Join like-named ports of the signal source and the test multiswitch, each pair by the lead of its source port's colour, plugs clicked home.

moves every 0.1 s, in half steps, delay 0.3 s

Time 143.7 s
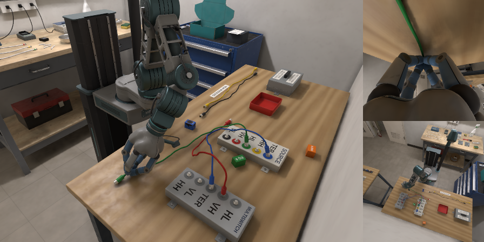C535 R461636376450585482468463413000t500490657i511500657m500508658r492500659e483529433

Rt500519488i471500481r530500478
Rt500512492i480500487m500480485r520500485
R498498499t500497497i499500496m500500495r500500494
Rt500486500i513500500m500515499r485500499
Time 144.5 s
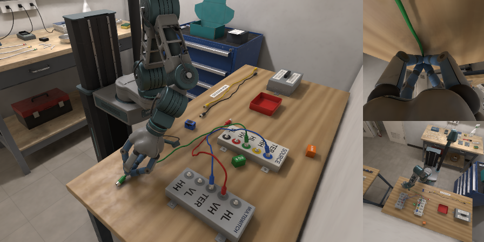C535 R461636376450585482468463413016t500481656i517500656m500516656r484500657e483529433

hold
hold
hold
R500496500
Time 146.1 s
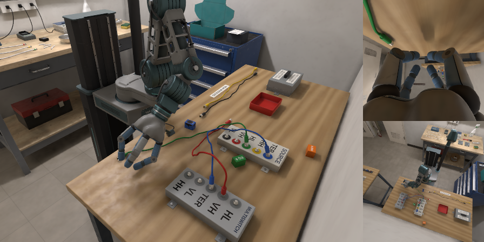C535 R462627377447567447516447417032t500474658i526500658m500526657r474500658e490527450

hold
hold
hold
R500500500
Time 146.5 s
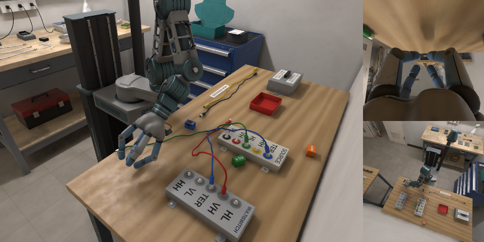C535 R462626378448564444521446419032t500474658i526500658m500526657r474500658e491527450

hold
hold
hold
hold
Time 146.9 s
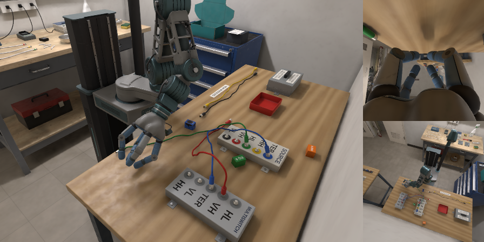C535 R462626378448564444521446419032t500474658i526500658m500526657r474500658e491527450

hold
hold
hold
hold
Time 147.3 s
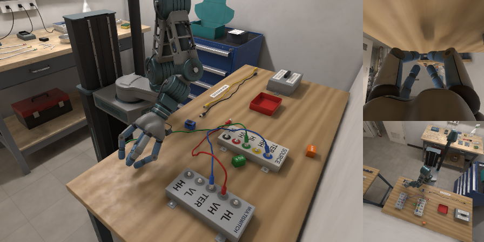C535 R462626378448564444521446419032t500474658i526500658m500526657r474500658e491527450

hold
hold
hold
hold
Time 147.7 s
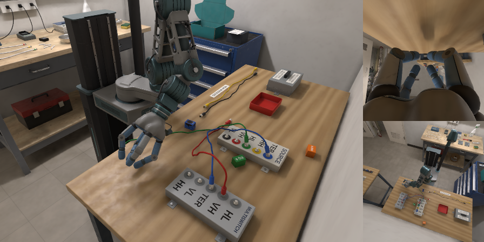C535 R462626378448564444521446419032t500474658i526500658m500526657r474500658e491527450

hold
R500498504501502498500
R500496512501504498500
R499490527503508495500e497494533
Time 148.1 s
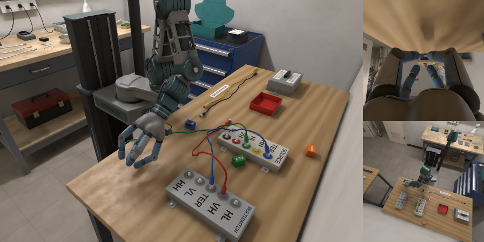C535 R462626378448564444521446419032t500474658i526500658m500526657r474500658e491527450

R498486545508514491500e494492552
R498484564510522487500e490490566
R496486576513528485500e491492568
R496490580514532483500e492494567
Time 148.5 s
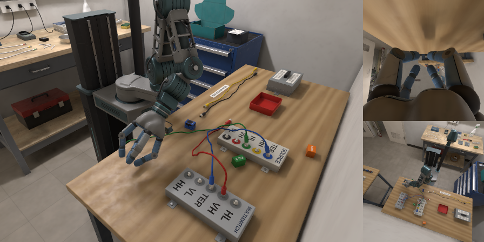C535 R461625382447567447516447417032t500474658i526500658m500526657r474500658e490526457

R495496587515534481500e494496559
R493506593515540478500e495498553
R494516596514544476500e496500548
R494528584510540478500e497502533
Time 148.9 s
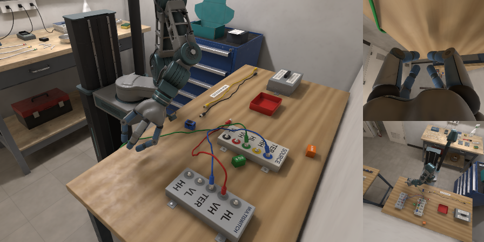C535 R461623398447577464493454411032t500474658i526500658m500526657r474500658e488524471

R494538563507530483500e498504515
R496546535505518491500e503506490
R498546512502506497500e505510475
R500534500e506510478
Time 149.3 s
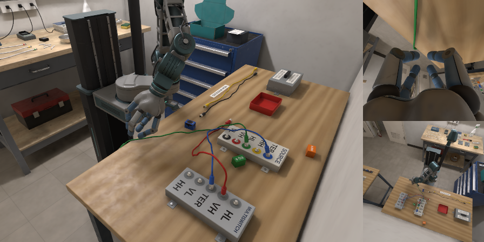C535 R459627417453587485462464415033t500474658i526500658m500526657r474500658e487525478

R501520498
R500512500
R500510500
R501506498
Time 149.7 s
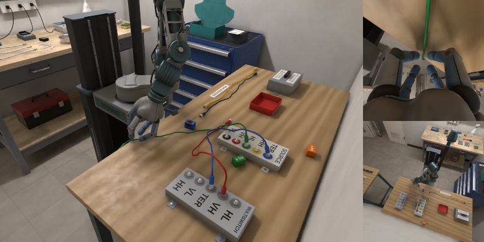C535 R459635419455588488457467416032t500474658i526500658m500526657r474500658e488526474

R503502495499498502500
R507500483499496506500
R512500470498494512500
R518500457496492516500
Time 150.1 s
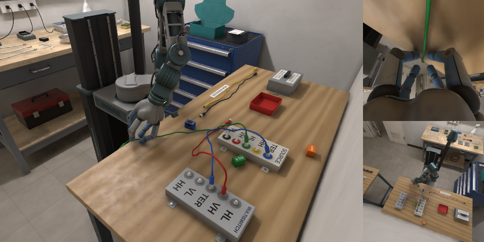C535 R459637419455588488457467416032t500475658i525500658m500526657r474500658e489527473

R521500447494490519500t500499500
R524500442493490521500
R525500440493488521500
R524500442491488520500e541536464
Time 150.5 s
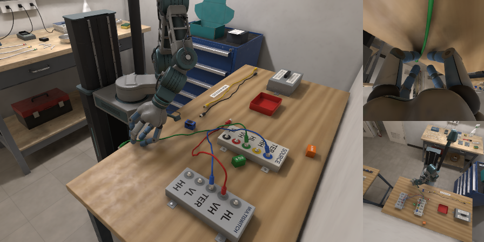C535 R462637413448584484464461415032t500475658i525500658m500526657r474500658e494530466

R524500445491488520500
R523502451491490516500t500501499
R515502462492492514500
R509500475t500502500
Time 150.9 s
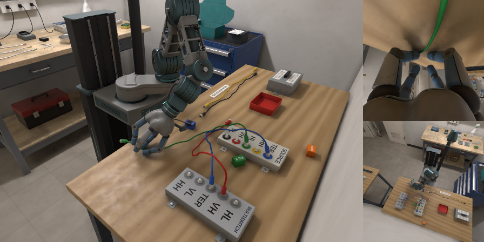C535 R466636401437574476477453415034t500473658i526500658m500526657r474500658e503537458

R505500487496496502500t500502500
hold
R502500497499500502500
Rt500502499
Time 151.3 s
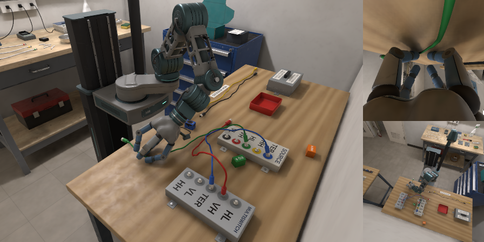C535 R469636394433568470485448416033t500473658i526500658m500526657r474500658e506540454

hold
hold
hold
hold
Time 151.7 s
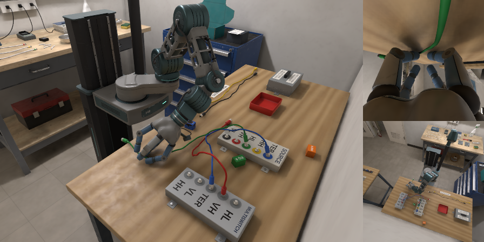C535 R469636393432567470486448416032t500474657i526500658m500526657r474500658e507540454

Rt500501500
hold
R500496500
R500490500
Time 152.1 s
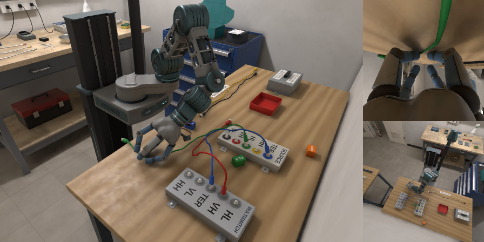C535 R469636394432567470486448416032t500475657i526500658m500526657r474500658e507540454

R500478500
R499468502501502498500
R493464508500518496500
R484464516498536495500
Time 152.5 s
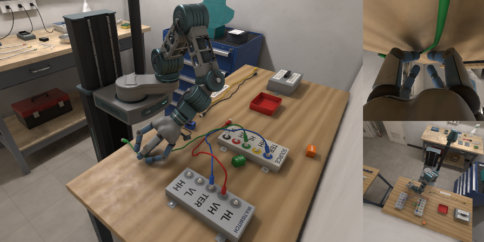C535 R469635394432567469486448416032t500475657i526500658m500526657r474500658e506539455

R477470524498552492500t500499500
R472478530499562490500
R471488532500564488500
R471496532500560488500
